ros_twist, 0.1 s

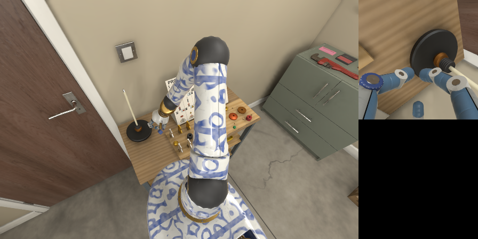R 503 5 124, 28 34 -90, 78 47 42, 38, tips 0 -15 146, 9 6 147, -48 28 147. Base. Head -29 54. Camera 4 116 867, 51 -28 -81, -48 -88 0

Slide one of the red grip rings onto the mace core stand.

twist: {linear: {x: -0.101, y: -0.224, z: 0.127}, angular: {x: -0.50, y: 0.22, z: 0.77}}
gripper: {position: 0.038}
thumb: {thumb_x: 0.000, thumb_y: 0.000, thumb_z: 0.000}
index: {index_x: 0.000, index_y: 0.000, index_z: 0.000}
middle: {middle_x: 0.000, middle_y: 0.000, middle_z: 0.000}
cmd_vel: {linear: {x: 0.000, y: 0.000}, angular: {z: 0.00}}
head: {pan: 0.00, tilt: 0.00}
